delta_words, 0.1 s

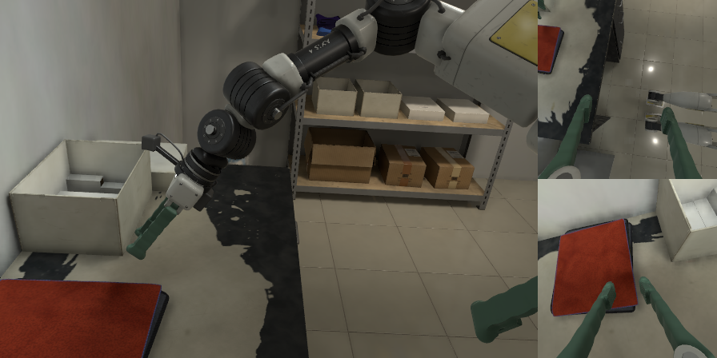R -195 481 671, -58 81 -9, -2 10 100, 44. L 270 276 288, -6 90 43, 100 8 -1, 124. Camera 613, 3 46 89, 100 -6 0

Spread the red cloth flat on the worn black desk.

R left 14 down 32 near 3 tipaway 0 L right 0 tipaway 0
